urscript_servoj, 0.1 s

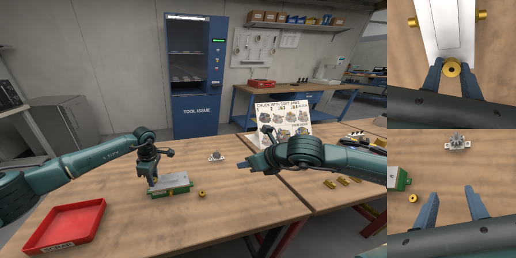R joints 68 85 -68 136 -119 59 46, 436 -286 170, 65 15 -74, 22 -98 0, 44. L joints 80 18 -83 76 -99 91 -51, 523 65 69, -1 -1 -100, -95 32 1, 29. Torso joints 350. Base. Camera 119 -19 506, 87 -19 -46, -21 -98 0
servoj([1.1892, 1.4863, -1.1786, 2.3751, -2.0802, 1.0369, 0.7947]) # right
rq_move(154) # right
servoj([1.3965, 0.3223, -1.4552, 1.3328, -1.7330, 1.5897, -0.8981]) # left
rq_move(188) # left
set_torso([0.350])
set_base([0.000, 0.000, 0.0000])

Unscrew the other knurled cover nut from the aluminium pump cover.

servoj([1.3957, 0.3227, -1.4543, 1.3332, -1.7333, 1.5903, -0.8804]) # left
rq_move(255) # left
